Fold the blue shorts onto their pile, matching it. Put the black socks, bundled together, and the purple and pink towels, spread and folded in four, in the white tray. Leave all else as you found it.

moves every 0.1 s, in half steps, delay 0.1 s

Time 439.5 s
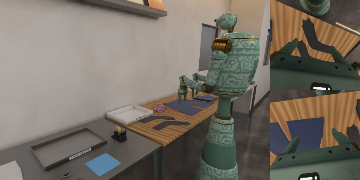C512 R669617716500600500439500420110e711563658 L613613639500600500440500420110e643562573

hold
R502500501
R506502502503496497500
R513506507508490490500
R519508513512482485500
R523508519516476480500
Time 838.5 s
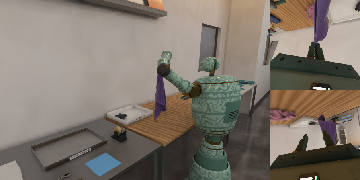C512 R631623704412542478524500403050e725638676 L565538661492564576401500490005e553526553

hold
hold
hold
hold
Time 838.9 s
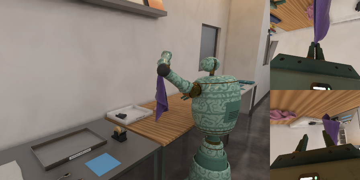C512 R631623704412542478524500403050e725638676 L565538661492564576401500490005e553526553

hold
hold
hold
hold
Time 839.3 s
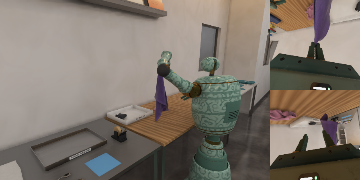C512 R631623704412542478524500403050e725638676 L565538661492564576401500490005e553526553

hold
hold
hold
hold
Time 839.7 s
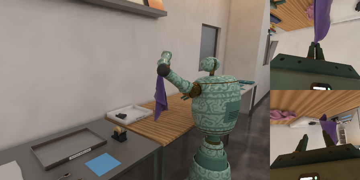C512 R631623704412542478524500403050e725638676 L565538661492564576401500490005e553526553

hold
hold
hold
hold
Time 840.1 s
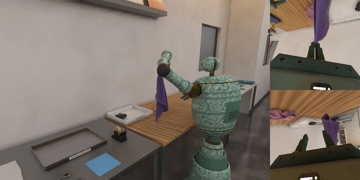C512 R631623704412542478524500403050e725638676 L565538661492564576401500490005e553526553

hold
hold
hold
hold
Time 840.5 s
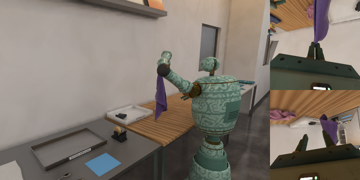C512 R631623704412542478524500403050e725638676 L565538661492564576401500490005e553526553

hold
hold
hold
hold
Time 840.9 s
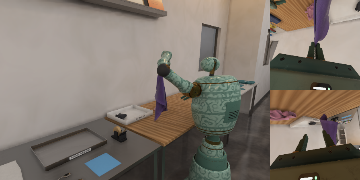C512 R631623704412542478524500403050e725638676 L565538661492564576401500490005e553526553

hold
hold
hold
hold
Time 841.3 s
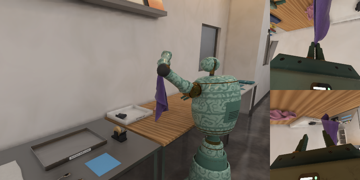C512 R631623704412542478524500403050e725638676 L565538661492564576401500490005e553526553

hold
hold
hold
hold
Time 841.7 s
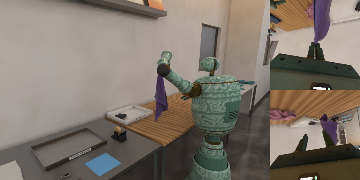C512 R631623704412542478524500403050e725638676 L565538661492564576401500490005e553526553

hold
hold
hold
hold
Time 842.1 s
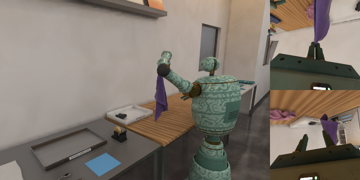C512 R631623704412542478524500403050e725638676 L565538661492564576401500490005e553526553

hold
hold
hold
hold
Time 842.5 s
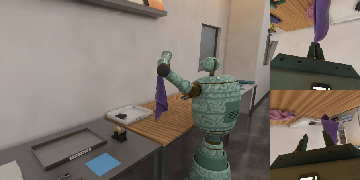C512 R631623704412542478524500403050e725638676 L565538661492564576401500490005e553526553

hold
hold
hold
hold
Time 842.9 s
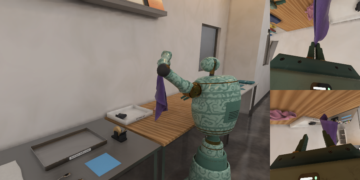C512 R631623704412542478524500403050e725638676 L565538661492564576401500490005e553526553

hold
hold
hold
hold
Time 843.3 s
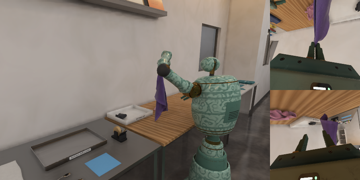C512 R631623704412542478524500403050e725638676 L565538661492564576401500490005e553526553

hold
hold
hold
hold
hold
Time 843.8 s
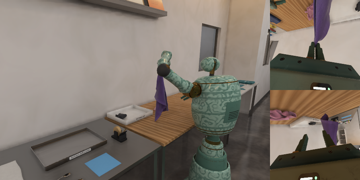C512 R631623704412542478524500403050e725638676 L565538661492564576401500490005e553526553

hold
hold
hold
hold
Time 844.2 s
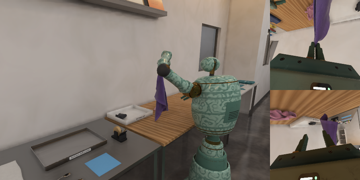C512 R631623704412542478524500403050e725638676 L565538661492564576401500490005e553526553

hold
B500500502
B498498513
B495496530
R501498496 B493494546
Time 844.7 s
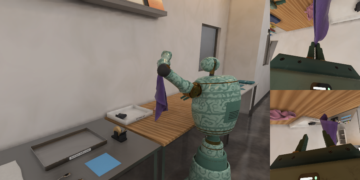C512 R629623703413542476527500404050e723638678 L564538658490565576401500487005e556526547

B491493556
B491492559
B492493555
B493494544
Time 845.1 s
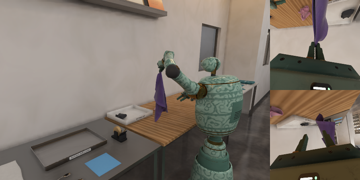C512 R616622692418542461543500410050e713638684 L560538637477564573405500470005e571526526

B495496529
B498499511
hold
L499500502
